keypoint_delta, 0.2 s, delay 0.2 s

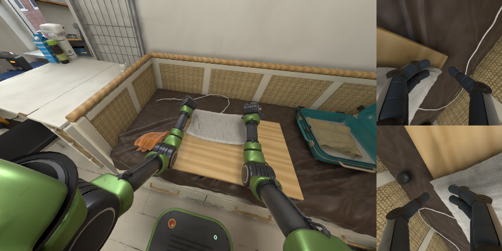R 424 625 665, 18 88 43, -57 45 -69, 36, tips 0 -27 146, 12 26 147, -12 26 147. L 5 646 768, 5 88 47, -18 -46 87, 36, tips 0 27 146, 12 -26 147, -12 -26 147. Base. Head 14 48. Camera 719, 0 74 67, 100 0 0

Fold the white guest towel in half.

R497459484500508492494506483t500500500i500500500m500500500 L486458486495507493497505483t500500500i500501500m500500500 B500500500 E499500
